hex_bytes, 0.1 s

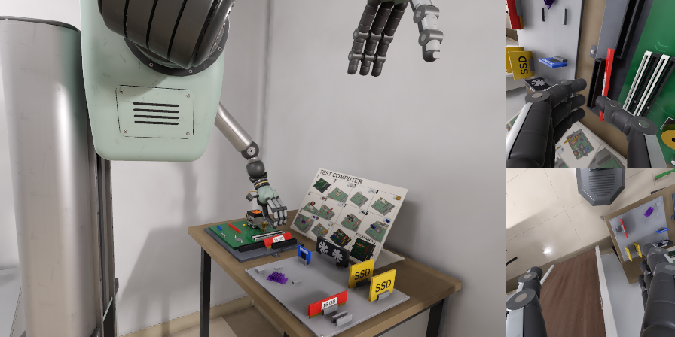R 203 -92 469, 0 100 0, -20 0 98, 126, tips 0 -75 145, 23 74 147, 0 74 147, -23 74 147. L 107 399 1081, 38 79 -48, -49 61 62, 13, tips 0 16 145, 23 -14 147, 0 -14 146, -23 -14 147. Base. Camera 482, 1 18 98, 100 -5 0

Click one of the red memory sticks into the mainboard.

8008008008008008000008008008008008008008008008008008008007FA8368267FF7F67EFE5B800800800800800800800800800800800800800800800
